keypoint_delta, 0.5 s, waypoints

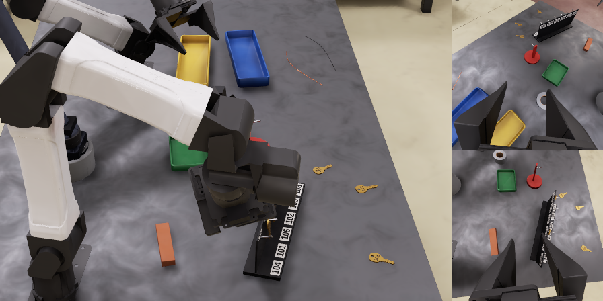R 3 714 888, 8 79 60, 96 -22 16, 53. L -52 712 1302, 47 68 -56, -81 9 -57, 75. Camera 868, 0 60 80, 100 0 0

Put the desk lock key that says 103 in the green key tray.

R562492585510531427461529477
